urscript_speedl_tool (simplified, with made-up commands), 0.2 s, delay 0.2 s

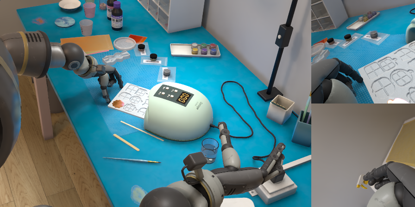R 181 485 501, 26 -12 96, 94 24 -23, 81, tips 13 -10 103, 18 89 104, 3 90 105, -11 90 102, -24 88 86. L -77 812 1014, 34 93 -16, -43 0 -90, 45, tips 14 0 104, 13 -79 105, 5 -36 62, -9 -34 56, -18 -33 50. Camera 824, 4 64 77, 100 -6 0

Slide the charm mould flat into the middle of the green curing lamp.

right: speedl(in_tool([0.000, 0.000, 0.000, 0.00, 0.00, 0.00]), a=5)
right: rq_move(0)
right: set_thumb([0.000, 0.000, 0.000])
right: set_index([0.000, 0.000, 0.000])
right: set_middle([0.000, 0.000, 0.000])
right: set_ring([0.000, 0.000, 0.000])
right: set_little([0.000, 0.000, 0.000])
left: speedl(in_tool([0.077, 0.002, 0.032, -0.01, 0.14, 0.00]), a=5)
left: rq_move(111)
left: set_thumb([-0.005, 0.001, 0.000])
left: set_index([0.000, 0.000, 0.000])
left: set_middle([0.000, 0.000, 0.000])
left: set_ring([0.000, 0.000, 0.000])
left: set_little([0.000, 0.000, 0.000])
